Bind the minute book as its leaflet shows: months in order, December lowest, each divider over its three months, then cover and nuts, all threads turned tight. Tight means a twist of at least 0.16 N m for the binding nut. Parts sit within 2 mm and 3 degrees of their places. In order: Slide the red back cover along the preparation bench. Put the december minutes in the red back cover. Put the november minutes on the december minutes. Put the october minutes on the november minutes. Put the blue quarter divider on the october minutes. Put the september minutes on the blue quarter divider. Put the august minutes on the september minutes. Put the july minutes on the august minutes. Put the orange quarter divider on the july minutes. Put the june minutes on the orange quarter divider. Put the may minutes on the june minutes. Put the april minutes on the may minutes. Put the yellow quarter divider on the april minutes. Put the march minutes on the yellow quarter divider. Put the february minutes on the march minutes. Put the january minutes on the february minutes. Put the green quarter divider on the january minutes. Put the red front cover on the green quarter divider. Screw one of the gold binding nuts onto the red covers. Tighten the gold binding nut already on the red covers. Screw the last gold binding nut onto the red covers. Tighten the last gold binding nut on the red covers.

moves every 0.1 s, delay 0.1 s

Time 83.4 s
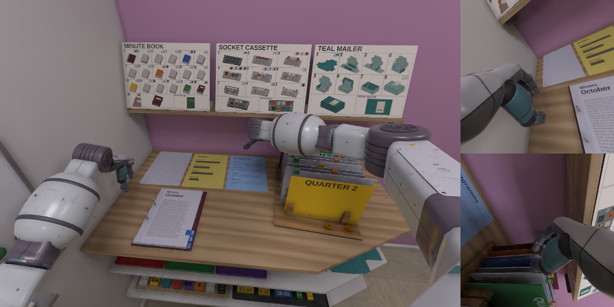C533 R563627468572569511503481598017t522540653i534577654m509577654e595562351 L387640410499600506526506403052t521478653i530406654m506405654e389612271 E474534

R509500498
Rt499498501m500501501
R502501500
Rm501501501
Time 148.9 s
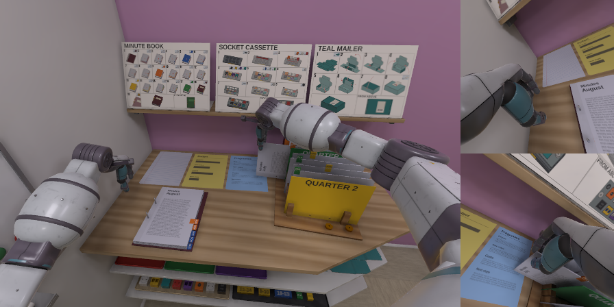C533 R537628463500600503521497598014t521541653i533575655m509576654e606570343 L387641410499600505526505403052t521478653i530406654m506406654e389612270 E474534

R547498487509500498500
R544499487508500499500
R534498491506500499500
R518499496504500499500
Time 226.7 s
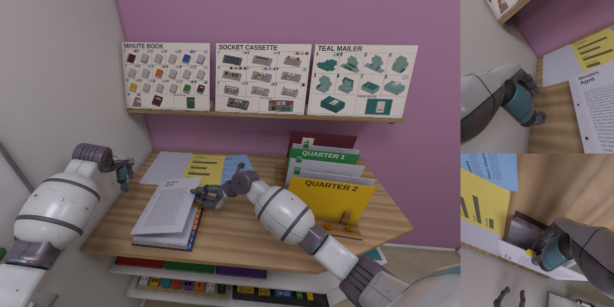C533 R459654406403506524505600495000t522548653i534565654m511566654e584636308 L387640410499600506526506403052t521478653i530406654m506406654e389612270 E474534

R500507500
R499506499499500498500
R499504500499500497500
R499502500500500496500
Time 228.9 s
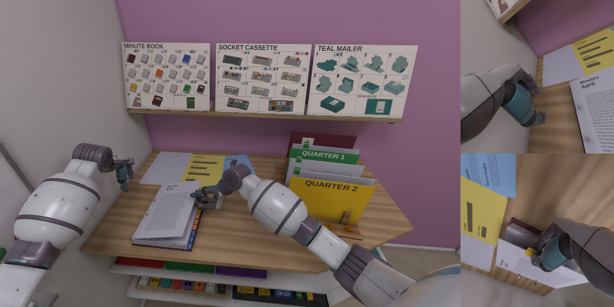C533 R459659405408532523531595492002t522545653i534567655m509568655e580630317 L387640410499600506526506403052t521478653i530406654m506406654e389612270 E474534

R507499500498500486500t500495500i500505500m501505500
R512500498499500490500t500494500i501511500m500507499
R517498499499500494500i500511499
R521497502499499496500t500499500m499503500
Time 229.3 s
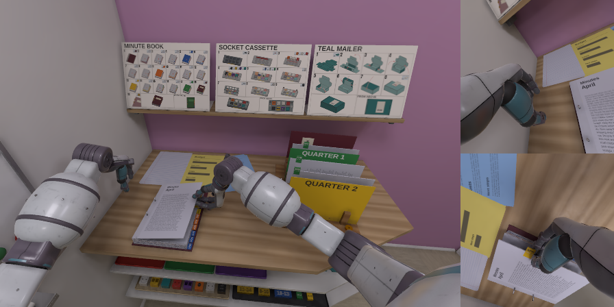C533 R464660405415548523547587490013t522541653i535575655m510574654e581626321 L387641410499600505526506403052t521478653i530406654m506406654e389612270 E474534

R520497513499497497500i499503499
R516499526499494497500i499499500
R508501542498491495500i500497500
R502502552498490493500i500496500
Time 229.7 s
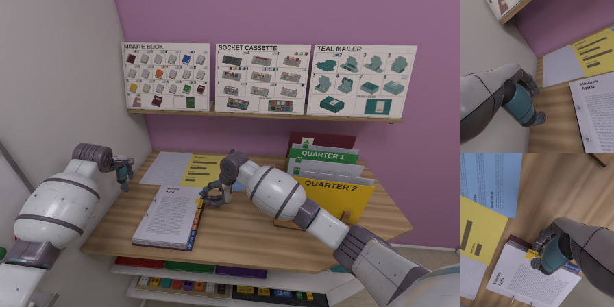C533 R471660415417554515553584492016t522541653i533578654m509575654e579621327 L387640411498600506526506403052t521478653i530406654m506406654e388612271 E474534

R495502554498490493500i500497500
R492504548498491492500e456471534
R486504538499493492500e456473529
R483505529500496492500e457478521
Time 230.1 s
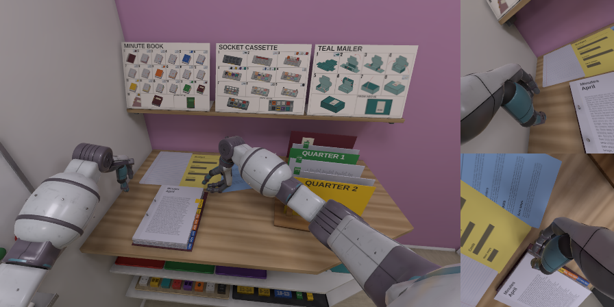C533 R468661434421562501562579497014t522541653i534575654m509575654e561609341 L387640410499600505526506403052t521478653i530406654m506406654e389612270 E474534

R482507519501498494500e463485513
R483508512501499495500
R488509505
R492509501
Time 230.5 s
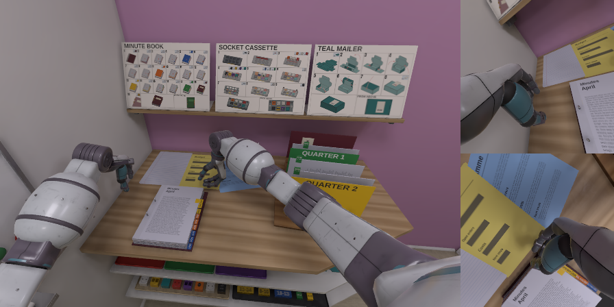C533 R462665440426567499567574499014t522541653i533575654m509575654e548604345 L387640411499600505526506403052t521478653i530406654m506406654e389612271 E474534

R497506500
hold
hold
hold
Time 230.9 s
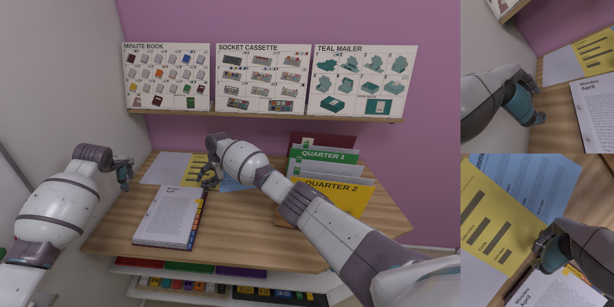C533 R461666440426567499567574499014t522541653i533575654m509575654e547605345 L387640411499600506526506403052t521478653i530406654m506406654e389612271 E474534

R499501498
R499501498501500500500
R499501497
R500501497
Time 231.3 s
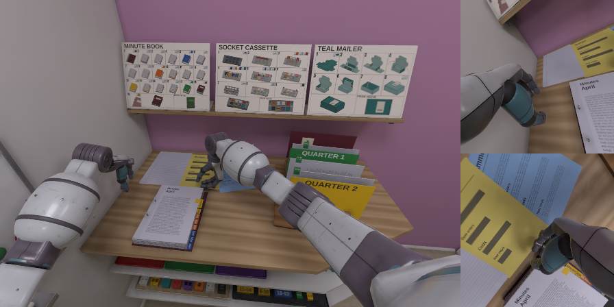C533 R461666439426567500567574500014t522541653i533575654m509575654e548606345 L387640410499600505526506403052t521478653i530406654m506406654e389612271 E474534

hold
hold
R499500500
hold
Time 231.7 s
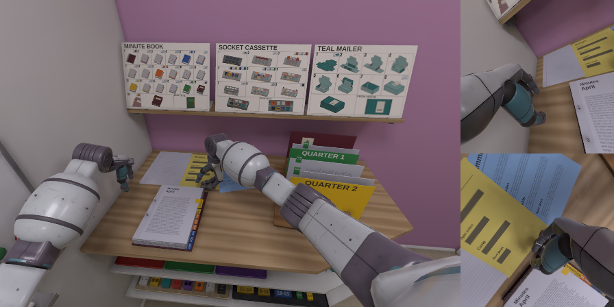C533 R461667439426567500567574500014t522541653i533575654m509575654e548606344 L387640411499600506526506403052t521478653i530406654m506406654e389612271 E474534

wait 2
R500500499
R500500498
R500500498
hold
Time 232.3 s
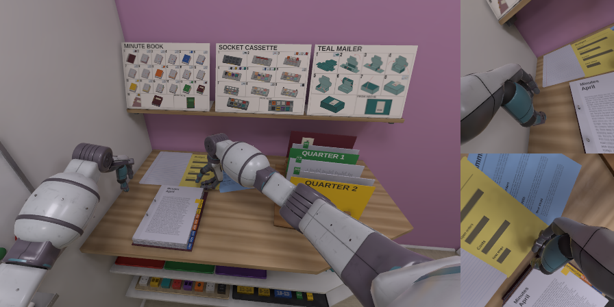C533 R461667438426567500567574500014t522541653i533575654m509575654e549606344 L387640410499600506526506403052t521478653i530406654m506406654e389612271 E474534

R499500499
hold
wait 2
R502492502
R505483504
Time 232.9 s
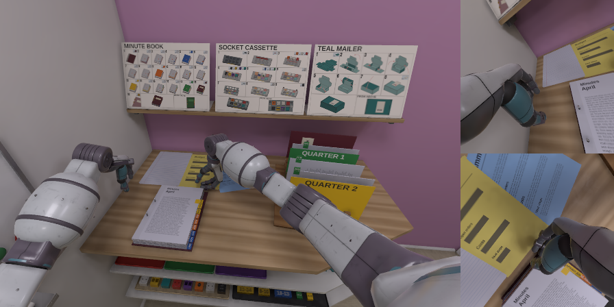C533 R461666438426567500567574500014t522541653i533575654m509575654e549606344 L387640410499600505526506403052t521478653i530406654m506406654e389612270 E474534

R511472502502498498500
R518468498503495496500
R528465492505490493500
R535465488507486491500e541488503
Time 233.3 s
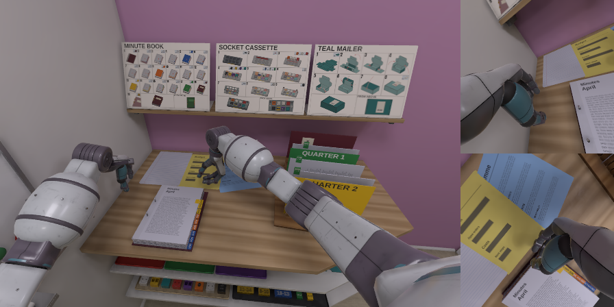C533 R466655438429570499570571506014t522541653i533575654m509575654e557603346 L387640411499600506526506403052t521478653i530406654m506406654e389612271 E474534

R540467484508483489500e547486501
R542470482509481488500e548485499
R542471481509480487500e548484496
R542472480509480487500e548482495
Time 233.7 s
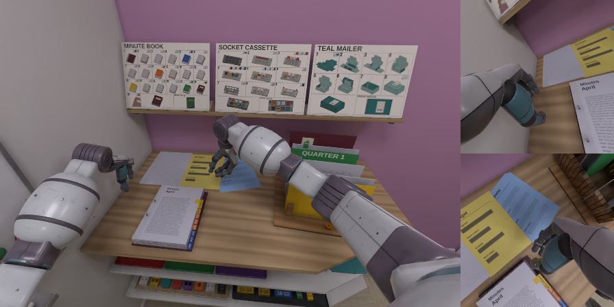C533 R484641431442581493576556533014t522541653i533575654m509575654e577597345 L387640410499600506526506403052t521478653i530406654m506406654e389612270 E474534

R542472480510479487500e548480493
R543472480510479487500e548478491
R542471480509480487500e547476489
R542472480509480487500e547474487
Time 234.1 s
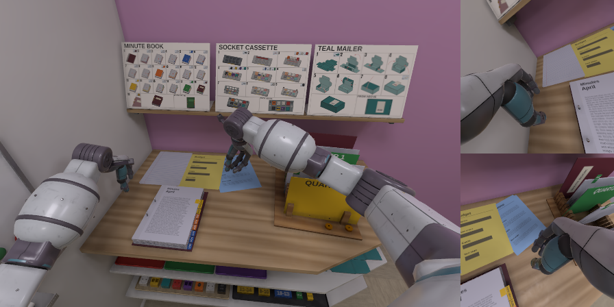C533 R502630423461592493571535562014t522541653i533575654m509575654e598588341 L387640410499600506526506403052t521478653i530406654m506406654e389612270 E474534

R542473479509480487500
R543472479510481487500
R544474479509482488500
R546478479508483489500
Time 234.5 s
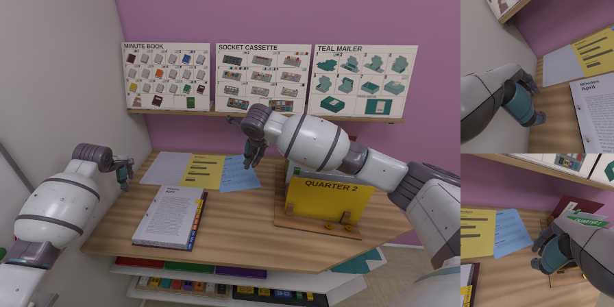C533 R523617413483599500552509585014t522541653i533575654m509575654e618576333 L387640410499600506526506403052t521478653i530406654m506406654e389612270 E474534

R549484480507485491500
R552490480506487492500
R555494479505489493500
R557496479504491494500
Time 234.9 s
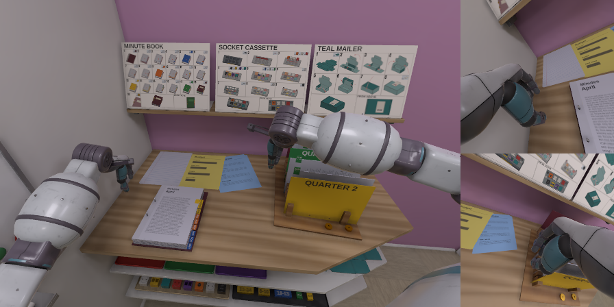C533 R546612405496600508534494594014t522541653i533575654m509575654e639560317 L387640410499600506526506403052t521478653i530406654m506406654e389612270 E474534

R557497480504492495500
R555499481503492495500
R551502484503493496500
R546505487502495498500e517453461
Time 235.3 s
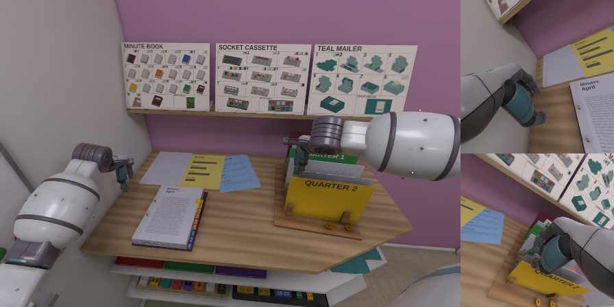C533 R566611398502599513524487596014t522541653i533575654m509575654e653536298 L387640411499600506526506403052t521478653i530406654m506406654e389612271 E474534

R536507490
R527507494
R515507497
R505502500500500500500
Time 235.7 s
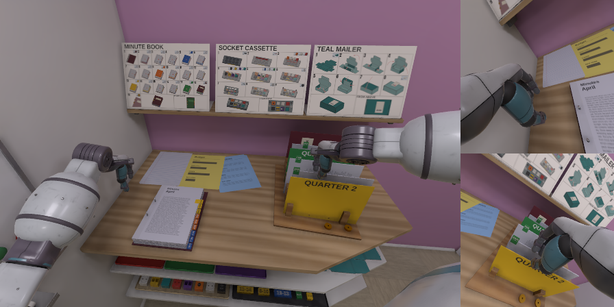C533 R580615395502599514520486597014t522541653i533575654m509575654e656526289 L387641411499600505526506403052t521478653i530406654m506406654e389612271 E474534

hold
R499500500
hold
R501506500
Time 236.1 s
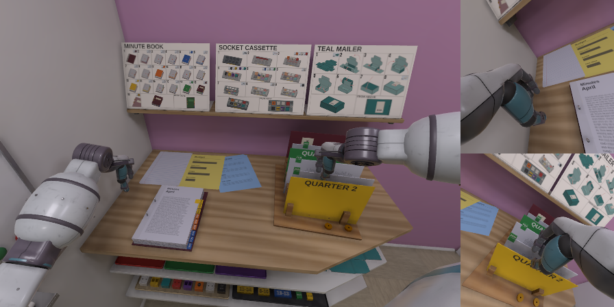C533 R581615395502599514520486597014t522541653i533575654m509575654e657526289 L387641411499600505526506403052t521478653i530406654m506406654e389612271 E474534

R501511501
R501517501499500499500
R501519501
R500520501
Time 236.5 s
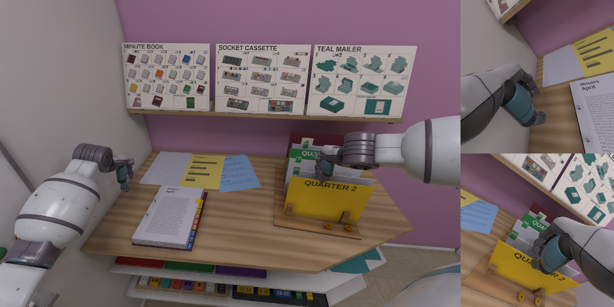C533 R581621395503599513520486597014t522541653i533575654m509575654e656528291 L387641411499600505526506403052t521478653i530406654m506406654e389612271 E474534

R500517501
R500510500
hold
hold
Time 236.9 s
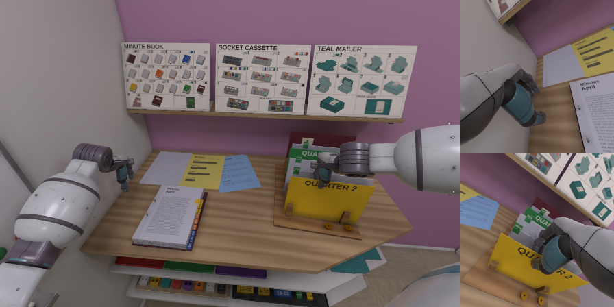C533 R581626395503599513520486597014t522541653i533575654m509575654e656530292 L387641411499600506526506403052t521478653i530406654m506406654e389612271 E474534

hold
Rm500499500
Rt500503500i500497500m500495500
hold
Rt500503500i500497500m500495500
Rt500503500i500497500m500495500
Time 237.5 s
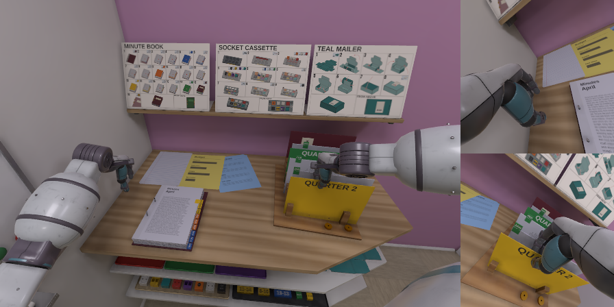C533 R581626395503599513520486597008t522543653i533573654m509571654e656530292 L387641411499600505526506403052t521478653i530406654m506406654e389612271 E474534

Rt499503500i500497500m500495500
Rt499503500i500496500m500495500
Rt500503501i500496501m500501500
Rt500499500i500496500
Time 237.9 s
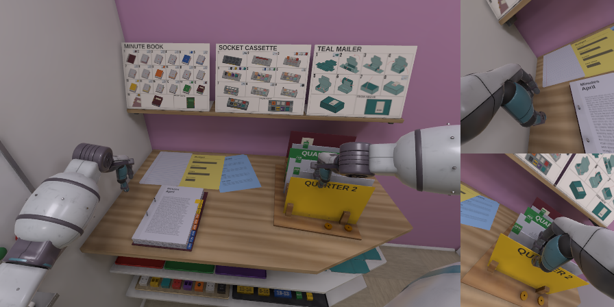C533 R581625395503599513520486597001t521546653i534568655m509567655e656530292 L387641411499600506526506403052t521478653i530406654m506406654e389612271 E474534

Rt500501500m500498499
Rt501509497i499497498m499493498
Rt502518494i498493497m499489496
Rt503524491i498490496m498487494
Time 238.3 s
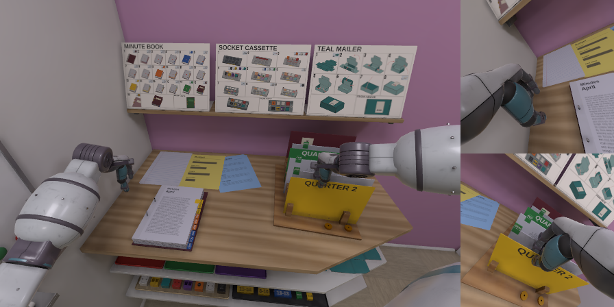C533 R581626395503599513520486597000t521547653i533566654m509566655e656530292 L387641411499600505526506403052t521478653i530406654m506406654e389612271 E474534

hold
hold
hold
R499499500
R493494501
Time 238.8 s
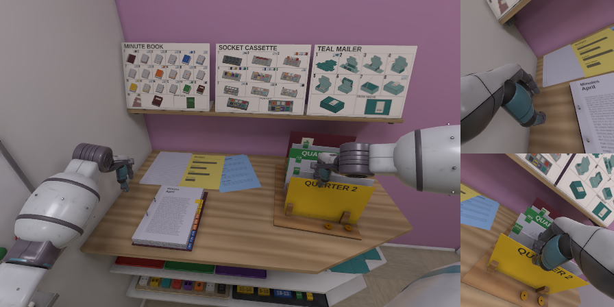C533 R581625395503599513520486597000t521548653i534565654m508565655e655530292 L387641411499600506526506403052t521478653i530406654m506406654e389612271 E474534

R484489503
R470486506
R457485509
R447486511
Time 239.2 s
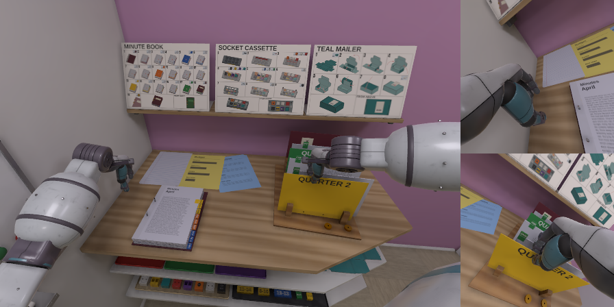C533 R567620398503599513520486597000t521548653i534565654m508565655e653538299 L387641411499600505526506403052t521478653i530406654m506406654e389612271 E474534

R442486513
R439487513
R439487513
R439487513e458545544
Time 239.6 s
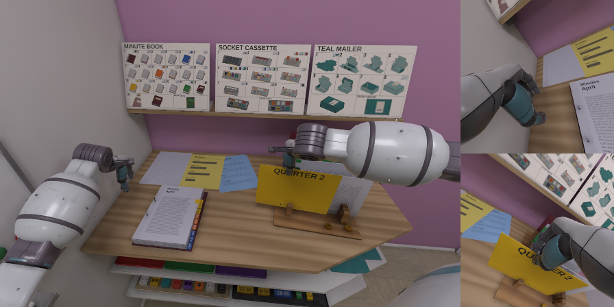C533 R542614403503599513520487597000t521548653i534565654m508565655e641559315 L387641411498600505526506403052t521478653i530406654m506406654e389612271 E474534

R439487513501500500500e452539544
R439487513e448535542
R439487513e445530539
R439486512500501500500t502523491m500488493e442523537
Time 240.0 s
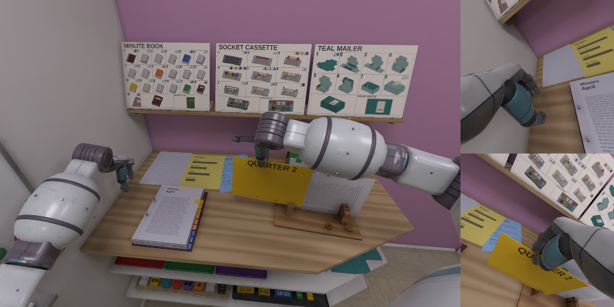C533 R519609408503599513520486597000t521548653i534565654m508565655e620574332 L387640410498600506526506403052t521478653i530406654m506406654e389612270 E474534

R440486510e441518534
R443485505498502502500e444514530
R447482499496505506500e448510525
R455481492494508510500e455508519
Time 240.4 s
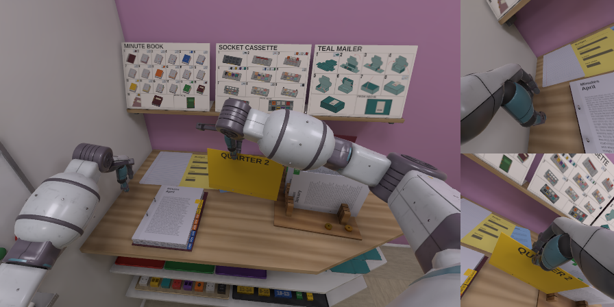C533 R492601409497600508527493596000t522548653i534565654m510564654e596580345 L387641410499600505526506403052t521478653i530406654m506406654e389612270 E474534

R464483489491511512500e462508513
R475493490489513514500e473511506
R484499495488514516500e486506503
R491506499487514517500e498502500
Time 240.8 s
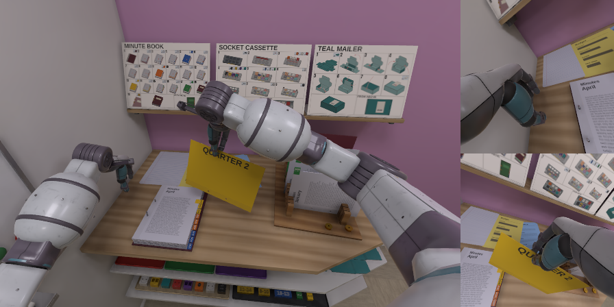C533 R482599406476597495544515589000t522548653i534565654m510564654e585583349 L387640410499600505526506403052t521478653i530406654m506406654e389612271 E474534

R494508502487515517500e501506497
R495510502487515517500e500513494
R494510502487515517500
R494512501487515517500
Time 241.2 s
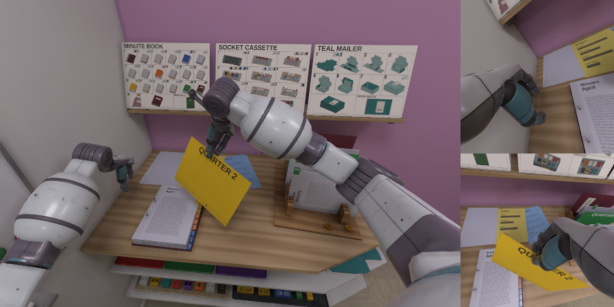C533 R478602406454588486554540574000t522548653i534565654m510564654e584588347 L387640411499600505526506403052t521478653i530406654m506406654e389612271 E474534

R495512501487515517500
R495516501487515517500
R495522501487515518500
R494530500487515518500
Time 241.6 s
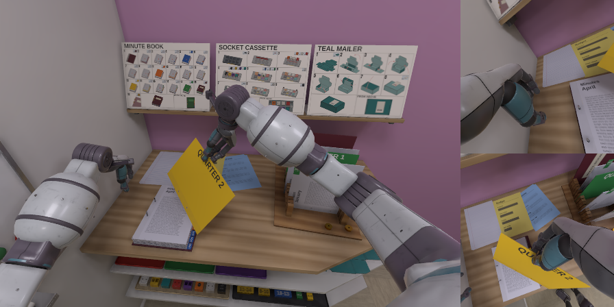C533 R474610406428567484554569549000t522548653i534565654m510564654e584599342 L387640411499600506526506403052t521478653i530406654m506406654e389612271 E474534

R494535500487515517500
R494538500487514517500e506531477
R494540500487515517500e504534473
R494542499487515518500e497541468
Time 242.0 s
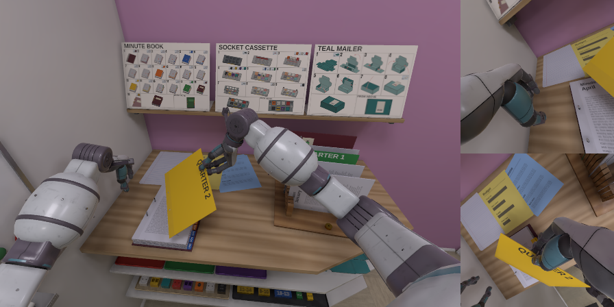C533 R471623406413548490544586526000t522548653i534565654m510564654e586612332 L387640410499600505526506403052t521478653i530406654m506406654e389612270 E474534

R493542499487515518500
R493541498488515517500
R493538498489514516500
R494532499490512513500
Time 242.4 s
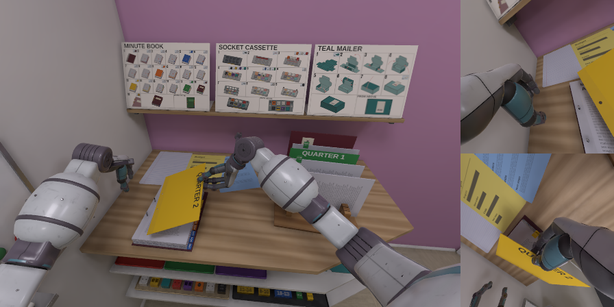C533 R468639406403524503524597502000t522548653i534565654m510564654e584628318 L387640410499600506526506403052t521478653i530406654m506406654e389612270 E474534

R495525499492510511500
R497514499496506506500
R499506499
hold
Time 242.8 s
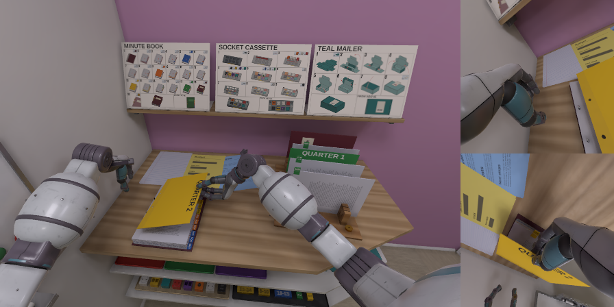C533 R466646406402515511515599493000t522548653i534565654m510564654e582633312 L387640410499600506526506403052t521478653i530406654m506406654e389612270 E474534

hold
hold
R500500500499500501500
R497501500500500501500
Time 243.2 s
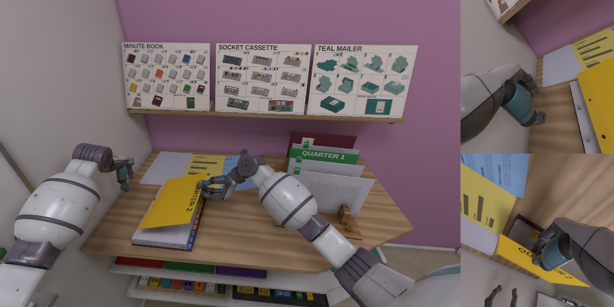C533 R466646406402515511514599492000t522548653i534565654m510564654e582633312 L387640410499600506526506403052t521478653i530406654m506406654e389612270 E474534

R493504499502500501500
R489508498503500502500
R487510498504500503500
R486510498504500502500
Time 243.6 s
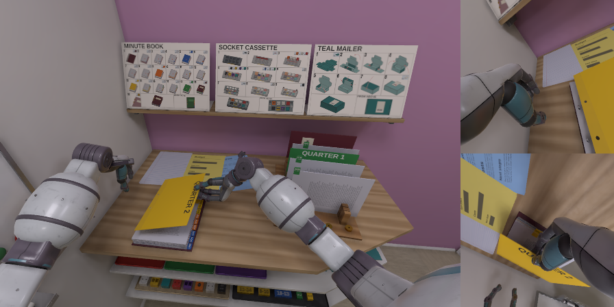C533 R462649406401513511512599496000t522548653i534565654m510564654e579636310 L387640410499600505526506403052t521478653i530406654m506406654e389612270 E474534

R487508499504500502500
R491505499
R496503499501500501500
hold
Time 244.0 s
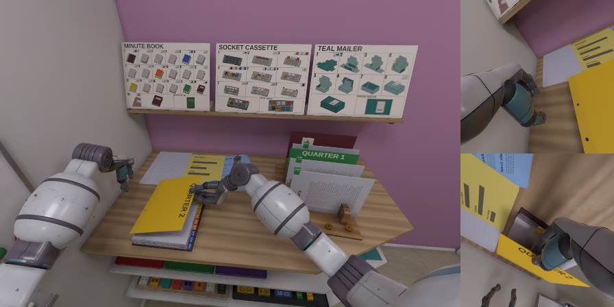C533 R458651405401511511511599500000t522548653i534565654m510564654e577637309 L387640410499600505526506403052t521478653i530406654m506406654e389612270 E474534

hold
hold
R501501500
R501503501
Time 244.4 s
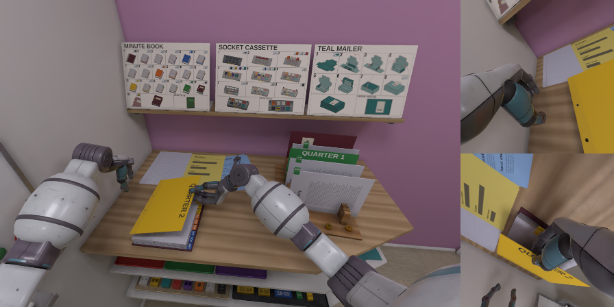C533 R458651405401510511511599500000t522548653i534565654m510564654e577637309 L387640410499600506526506403052t521478653i530406654m506406654e389612270 E474534

R501505501
R500505500499500500500
R500507500
R500509500500500499500
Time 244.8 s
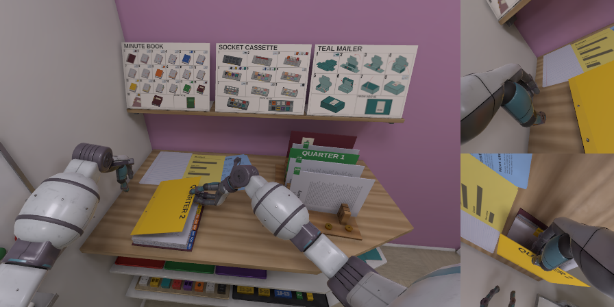C533 R458654406401511511511599500000t522548653i534565654m510564654e577638309 L387640410499600506526506403052t521478653i530406654m506406654e389612270 E474534

R500509500500500497500i498493497m497488494
R499506500499501497500
R499503500499501498500
R500502499500500499500
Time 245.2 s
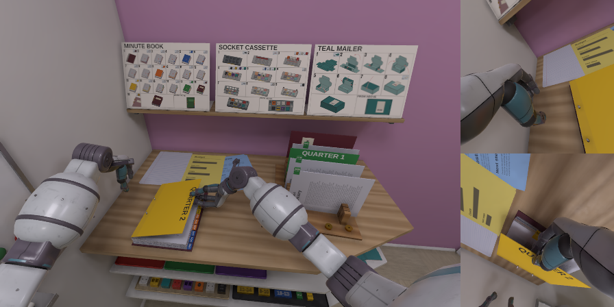C533 R458657406402514512514599499000t521548653i533565654m508565654e576638309 L387640410499600506526506403052t521478653i530406654m506406654e389612270 E474534

hold
hold
R501500500499500495500t502518494i499494498m500491496
R501501500499500490500t501506498i500498499m500497498
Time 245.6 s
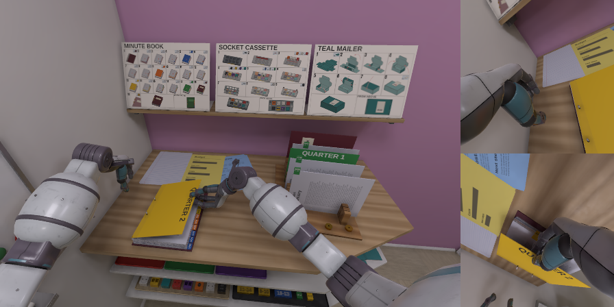C533 R458657405403519511519598499000t521548653i533566654m508565654e576637310 L387640410499600505526506403052t521478653i530406654m506406654e389612270 E474534

R501500500499500486500t500499500i500501500m499500500
R502502499498500483500m499501500
R504501500498500483500t500499500i500501500
R507500500498500484500i500501500m500501500
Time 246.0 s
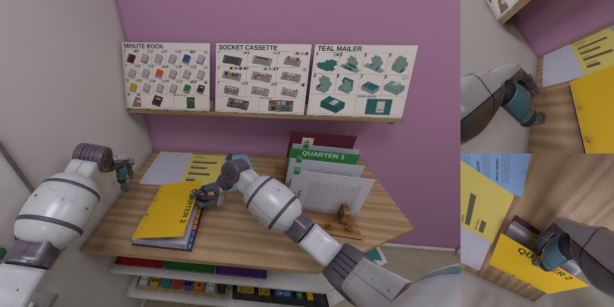C533 R460659405408539511538592497001t521546653i534567654m508567655e574632317 L387640410499600505526506403052t521478653i530406654m506406654e389612270 E474534

R513499498498499487500t500498500i500503500m500503500
R518497498499497490500t500494499i500507500m500509499
R526495501499492490500t500495500i500508500m501508499
R532491506500488489500i500505501e516476519
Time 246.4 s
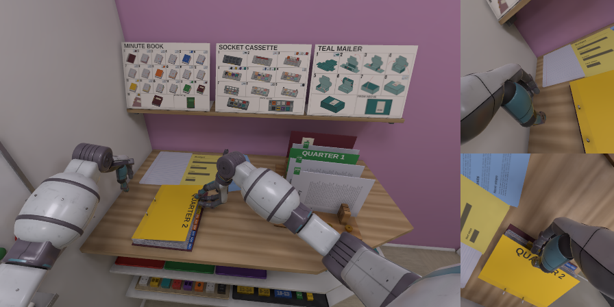C533 R468658405416554506554584498012t521541653i534573654m508574654e577627322 L387640410499600505526506403052t521478653i530406654m506406654e389612271 E474534

R536488514500484486500
R538487521499481484500
R539487527499479482500
R540487530500478481500
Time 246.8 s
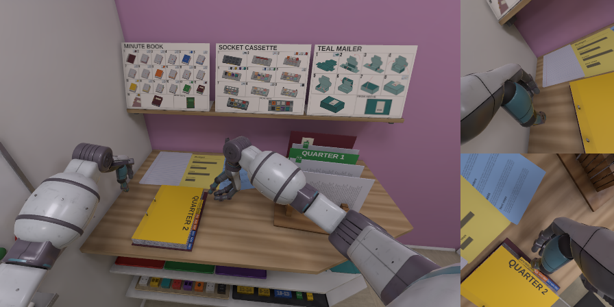C533 R484654412431570485569571514015t521540653i534575655m509576654e580614333 L387640410499600505526506403052t521478653i530406654m506406654e389612271 E474534

R540486530500479482500
R540486530500479482500
R539487530500479481500
R538487530501479481500
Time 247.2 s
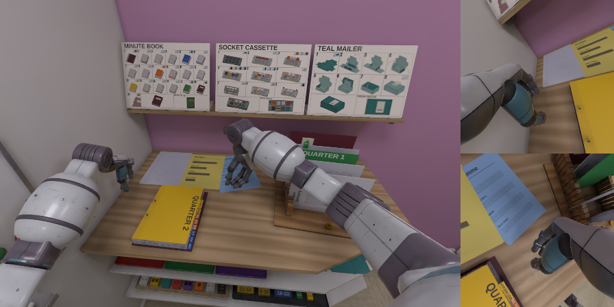C533 R502649424458585467577552537015t521540653i534575655m509576654e578599344 L387640410499600506526506403052t521478653i530406654m506406654e389612271 E474534

R538487529501479481500e495468518
R538488529501479482500e496470516
R539488529501479482500e497473513
R539489528501479482500
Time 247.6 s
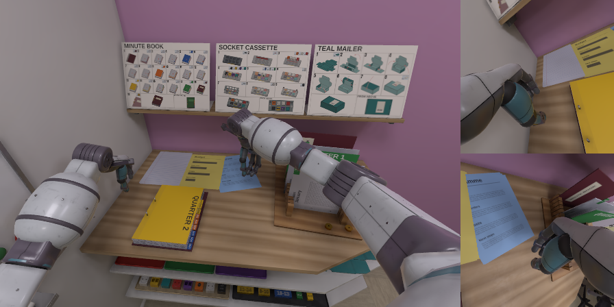C533 R520644436493591460573532560015t521540653i534575655m509576654e576587350 L387640410499600506526506403052t521478653i530406654m506406654e389612271 E474534

R538489527501479481500
R537490527501479482500
R537490527501479482500
R538490527501478482500
